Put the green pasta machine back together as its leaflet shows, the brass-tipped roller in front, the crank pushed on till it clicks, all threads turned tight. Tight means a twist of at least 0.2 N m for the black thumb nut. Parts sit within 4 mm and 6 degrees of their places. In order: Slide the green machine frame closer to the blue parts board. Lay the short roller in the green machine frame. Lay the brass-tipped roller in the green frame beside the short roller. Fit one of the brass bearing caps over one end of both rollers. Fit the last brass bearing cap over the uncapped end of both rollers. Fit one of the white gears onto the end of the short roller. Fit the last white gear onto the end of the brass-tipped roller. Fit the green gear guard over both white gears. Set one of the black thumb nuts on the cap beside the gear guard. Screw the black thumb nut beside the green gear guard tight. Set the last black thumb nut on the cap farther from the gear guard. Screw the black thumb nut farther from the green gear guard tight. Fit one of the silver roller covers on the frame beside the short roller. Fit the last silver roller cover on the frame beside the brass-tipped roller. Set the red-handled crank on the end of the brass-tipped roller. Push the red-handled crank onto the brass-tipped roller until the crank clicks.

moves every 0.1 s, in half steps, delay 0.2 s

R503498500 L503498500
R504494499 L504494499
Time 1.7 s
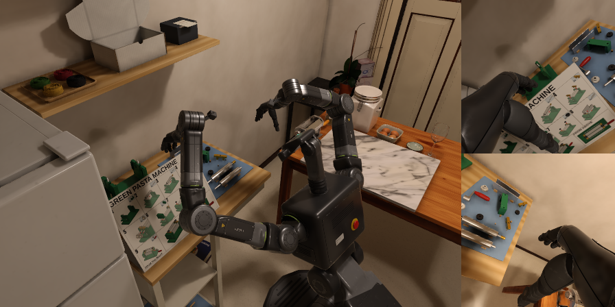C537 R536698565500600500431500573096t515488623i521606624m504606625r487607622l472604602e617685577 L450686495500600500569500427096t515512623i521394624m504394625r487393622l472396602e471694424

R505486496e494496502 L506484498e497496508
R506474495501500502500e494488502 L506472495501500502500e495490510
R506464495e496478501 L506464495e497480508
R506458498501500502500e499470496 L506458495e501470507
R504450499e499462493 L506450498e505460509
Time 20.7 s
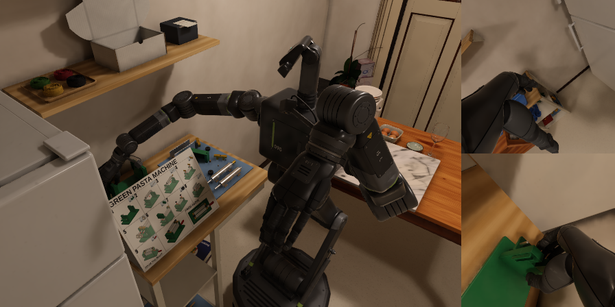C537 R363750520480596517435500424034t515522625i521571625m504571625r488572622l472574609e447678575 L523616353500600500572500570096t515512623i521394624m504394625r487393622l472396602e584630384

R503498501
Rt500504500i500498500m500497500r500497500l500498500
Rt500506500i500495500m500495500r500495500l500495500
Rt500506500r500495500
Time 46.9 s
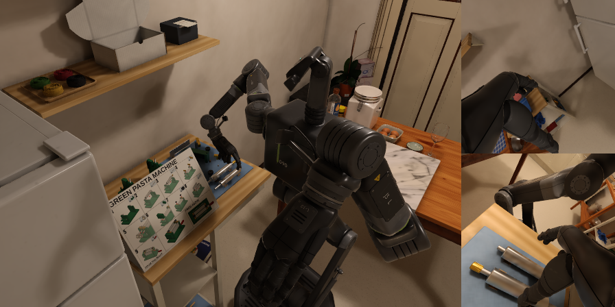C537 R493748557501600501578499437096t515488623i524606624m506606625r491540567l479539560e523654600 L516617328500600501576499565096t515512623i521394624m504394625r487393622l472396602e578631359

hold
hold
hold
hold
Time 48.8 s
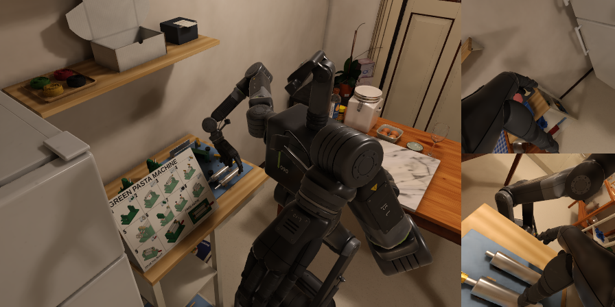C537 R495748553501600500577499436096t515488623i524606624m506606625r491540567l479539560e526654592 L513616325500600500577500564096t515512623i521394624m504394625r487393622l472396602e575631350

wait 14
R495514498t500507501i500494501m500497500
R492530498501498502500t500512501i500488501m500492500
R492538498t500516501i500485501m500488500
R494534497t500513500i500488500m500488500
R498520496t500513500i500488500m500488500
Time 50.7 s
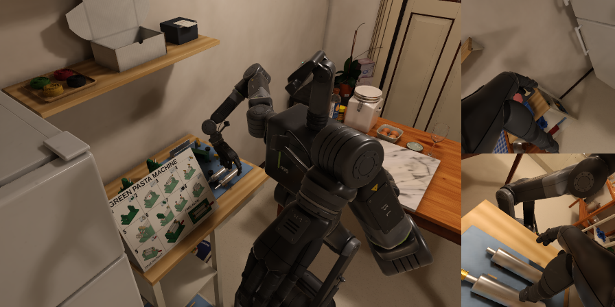C537 R494752553501600500577500436086t515497624i524596625m506601625r491540567l479539560e524655592 L513616325500600500577500564096t515512623i521394624m504394625r487393622l472396602e575631350

Rt500514500i500489500m500488500
Rt500507500i500488500m500488500
Rt500504500i500495500m500488500
R499498498t500503500i500496500m500495500
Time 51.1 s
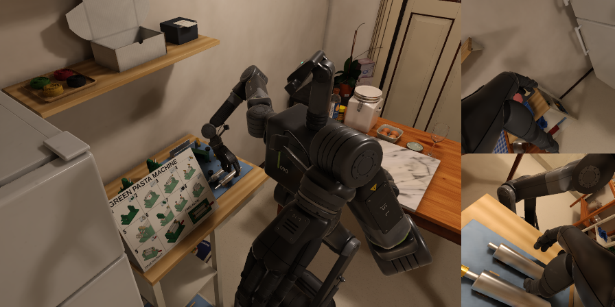C537 R493756553501600500577500436053t515514624i524580626m506585625r491540567l479539560e521657592 L513616325500600500577500564096t515512623i521394624m504394625r487393622l472396602e575631350

Rm500496500
Rt500503500m500498500
R499508498501498502500t500505499i500496499m500496499r499500499l500500499
R501522497t500501500i501500500m500499500
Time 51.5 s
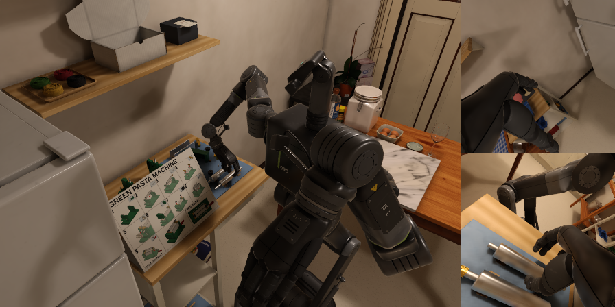C537 R493756553500600500577500436043t515517624i524575625m506576625r491540567l479539560e521657592 L513616325500600500577500564096t515512623i521394624m504394625r487393622l472396602e575631350

R501530497i500501500
R498532496
R496528497
R499522498e496518500
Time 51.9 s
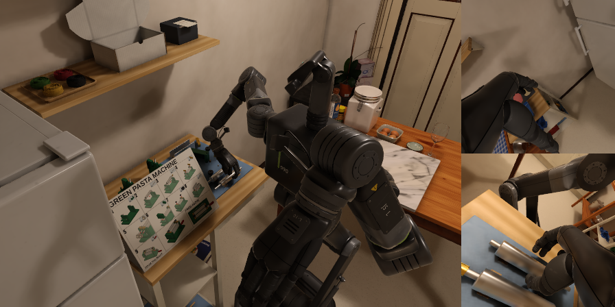C537 R493761553500600501578501437040t515519624i524574625m506574625r490540566l478539559e520659592 L513616325500600500577500564096t515512623i521394624m504394625r487393622l472396602e575631350

R499512498e503512501
Re503504501
R501498497
hold
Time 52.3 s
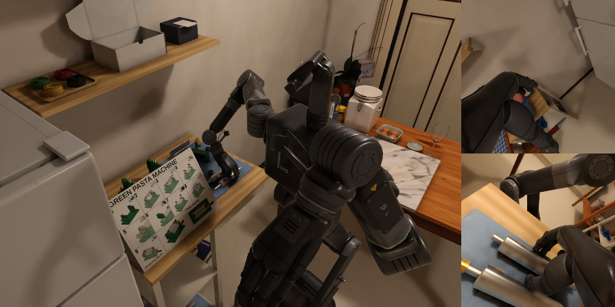C537 R493765553500600501578501437041t515519624i524575625m506574625r490540566l478539559e518662592 L513616325500600500577500564096t515512623i521394624m504394625r487393622l472396602e575631350

R501498497498498501500t500506500i500494500m500494500
R499498498t500512500i500489500m500489500
R499498498500500500500t500506499i500498499m500498499
Rt501518495i499492498m500492497r500501498l500501498
Rt503530489i498486496m499487494r500500497l501500497
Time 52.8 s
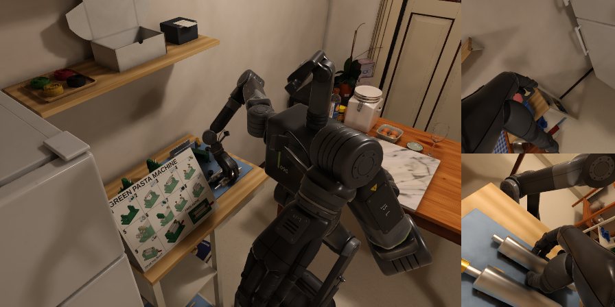C537 R493765553499600500578500438027t515525624i524568625m506567625r490540566l478539559e518662592 L513616325500600500577500564096t515512623i521394624m504394625r487393622l472396602e575631350

Rt504535485i498481494m499482492l501501497
R499494498t504533486m499482493r500500497l501501498
R499486498t504534486i498481494m499481493r500500497l501501498
R501476497l500500498
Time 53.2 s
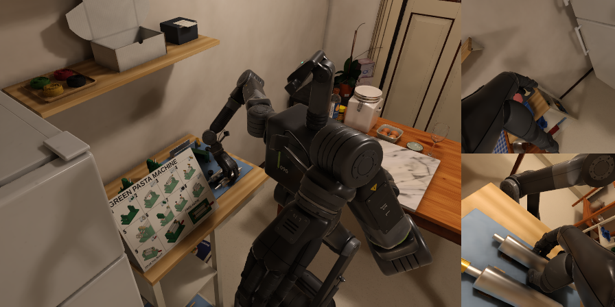C537 R493765553499600500578501437023t515529623i523567625m506567624r490540563l479540556e518662592 L513616325500600500577500564096t515512623i521394624m504394625r487393622l472396602e575631350

R501468497t504534485r500501497l500500498
R501462497t504533486i498483494m500484493l500500498
R501460497t503530488i498485495m501485494r500501497l500501498
R501468497t503528489m501486494l500501498
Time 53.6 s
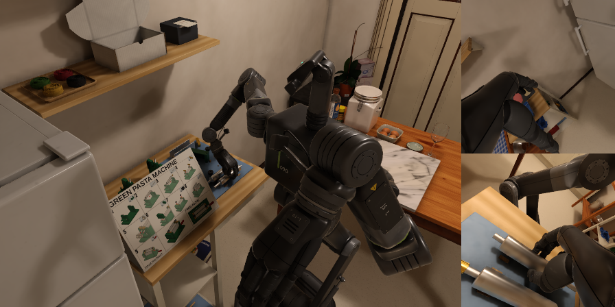C537 R493761553499600500578501437023t515528624i523567625m505566625r490540559l479540554e519660592 L513616325500600500577500564096t515512623i521394624m504394625r487393622l472396602e575631350

Rt503527490i499486496m500487495r500501498
Rt502526491i499487496l500501499
R499496498t502525491m499488495r500501499
Rt502524491i498488496r500501499
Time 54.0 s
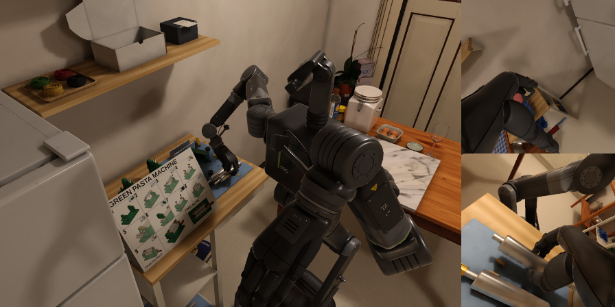C537 R493756553499600500578501437023t515528624i524567625m507567625r490541557l478541551e522657592 L513616325500600500577500564096t515512623i521394624m504394625r487393622l472396602e575631350

R497492499t503529489i498485496m499485494
R490482503501500502500t504534486i498482494m499483492
R476470511502500504500t504535485m499482492
R456466520503498505500t504537484i497479493m499480491
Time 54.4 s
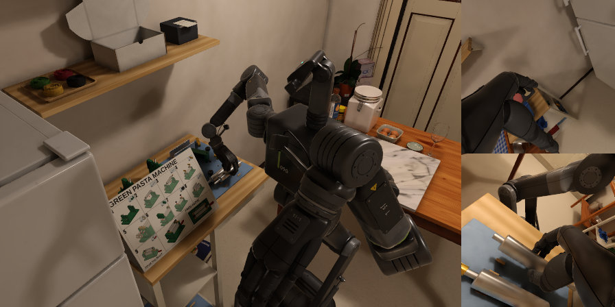C537 R493756553499600500578501437023t515528624i524567625m506567625r490542556l478542551e522657592 L513616325500600500577500564096t515512623i521394624m504394625r487393622l472396602e575631350

R437468526506498506500
R418474529507496508500e468506500
R405476530508496510500e458512498
R396472519509496511500e450512496
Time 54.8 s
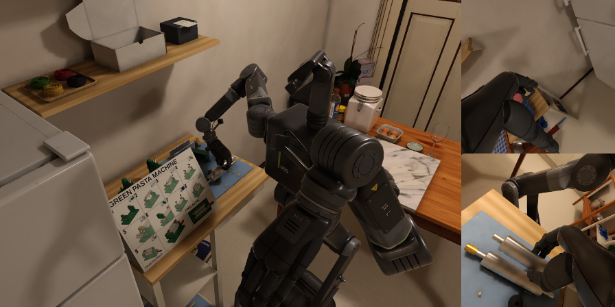C537 R483750558496600503579505438023t515528624i523566625m506566625r490542556l478542551e521656592 L513616325500600500577500564096t515512623i521394624m504394625r487393622l472396602e575631350

R396468502509496513500t504536484i498481493m500482492
R398464490509496513500
R398460485509498513500
R399460483510496515500t504535485
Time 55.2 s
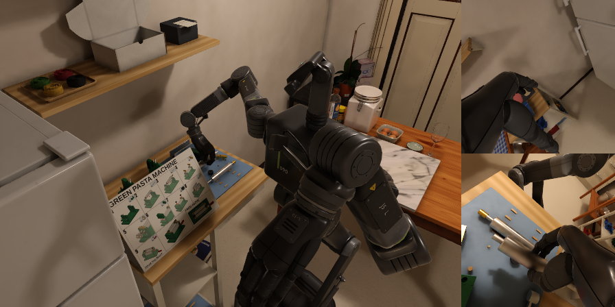C537 R462745561488599507580514441023t515528624i523566625m506566625r490542556l478542551e511658591 L513616325500600500577500564096t515512623i521394624m504394625r487393622l472396602e575631350

R398460481510496515500
R398462481510496515500
R401462482509496513500
R399462483510496515500
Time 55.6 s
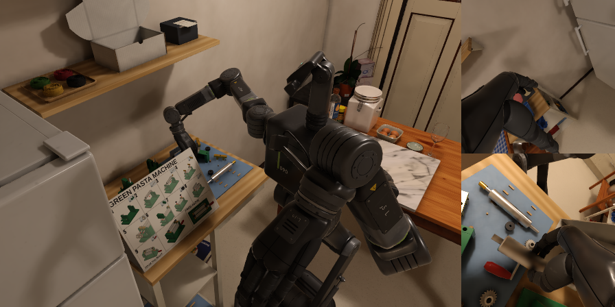C537 R442738558479597513579525444023t515528624i523566625m507566625r490542556l478542551e498658588 L513616325500600500577500564096t515512623i521394624m504394625r487393622l472396602e575631350

R398460481510496515500
R401464477510496515500
R402468472509496513500
R406480458508496514500
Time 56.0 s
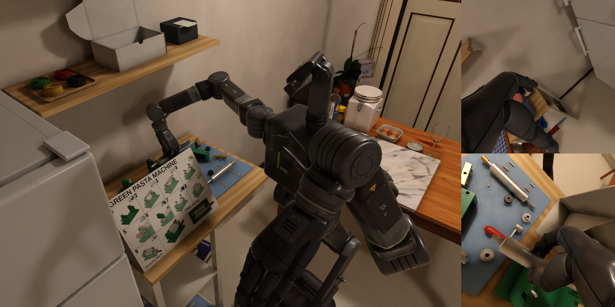C537 R421731555469593519578536448023t515528624i523566625m507566625r490542556l478542551e485660582 L513616325500600500577500564096t515512623i521394624m504394625r487393622l472396602e575631350

R410494445508496514500
R422510438509498511500
R438520441508498510500
R458534457505498509500e457506460
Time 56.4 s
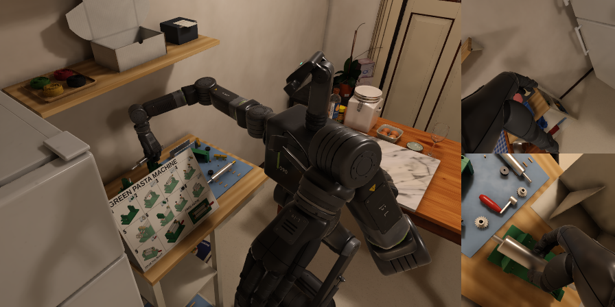C537 R402728547461589523576545453023t515528624i523566625m507566625r490542556l478542551e471661573 L513616325500600500577500564096t515512623i521394624m504394625r487393622l472396602e575631350

R477542474504498507500e474504473
R491538487e483502482
R499528494
R502512499
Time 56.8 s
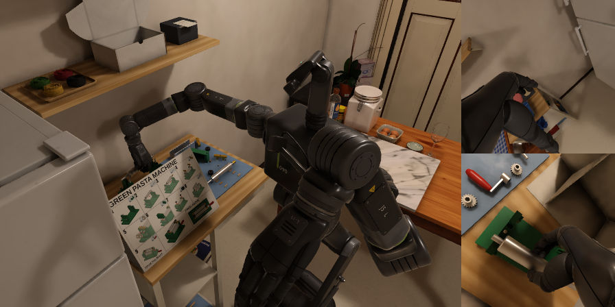C537 R393736539457587526574550455023t515528624i523566625m507566625r490542556l478542551e462663564 L512616324500600500577500564096t515512623i521394624m504394625r487393622l472396602e575631350

hold
hold
hold
hold
hold
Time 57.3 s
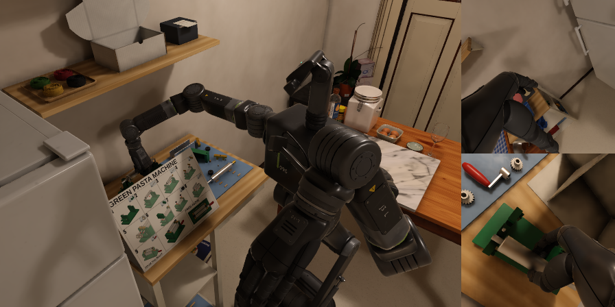C537 R393739538457587526574550455023t515528624i523566625m507566625r490542556l478542551e460664563 L513616324500600500577500564096t515512623i521394624m504394625r487393622l472396602e575631350

R504492500
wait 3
R504496498
R504498498
R504502498500502500500
R504502500
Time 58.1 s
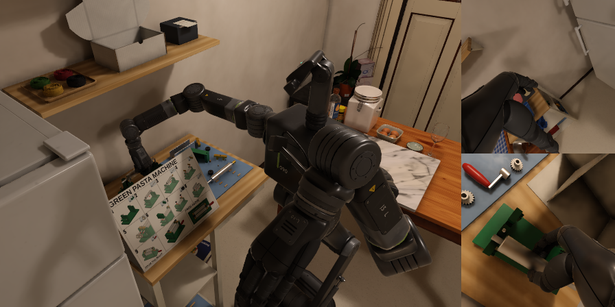C537 R393739538457587525574550455023t515528624i523566625m507566625r490542556l478542551e461663563 L513616325500600500577500564096t515512623i521394624m504394625r487393622l472396602e575631350

R504504500500502500500
R504504500
R502506499
R502506499
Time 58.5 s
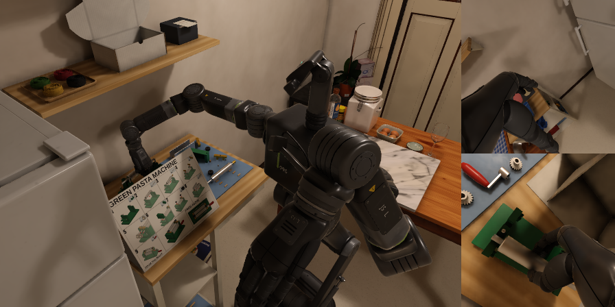C537 R393740538457587526574550454023t515528624i523566625m507566625r490542556l478542551e460664563 L513616325500600500577500564096t515512623i521394624m504394625r487393622l472396602e575631350

R504506498
R504506500
R503506501
R503506501
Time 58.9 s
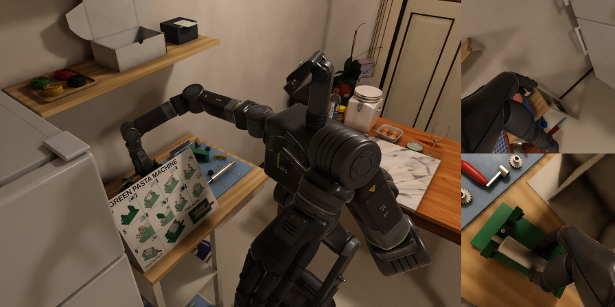C537 R393742538457587526574550454023t515528624i523566625m507566625r490542556l478542551e460664562 L513616325500600500577500564096t515512623i521394624m504394625r487393622l472396602e575631350

R504506500
R504506498
R504506498
R504506498
